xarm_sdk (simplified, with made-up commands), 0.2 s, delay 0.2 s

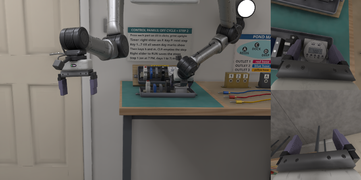R 515 -218 140, 8 9 -99, 5 -100 -9, 94. L -109 82 55, -74 -19 -65, -25 97 0, 81. Base. Camera 1403 165 377, -95 -20 -24, -21 98 2
right.set_servo_cartesian([515.0, -218.3, 140.1, -175.1, -5.0, 2.2])
right.set_gripper_position(850)
left.set_servo_cartesian([-109.2, 82.1, 55.1, 179.9, -49.6, -165.3])
left.set_gripper_position(735)
base.move(0.0, 0.0, 0.0)

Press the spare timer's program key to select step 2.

left.set_servo_cartesian([-107.1, 80.2, 94.1, 183.9, -49.5, -169.3])
left.set_gripper_position(373)
base.move(-0.1, 0.0, 0.0)
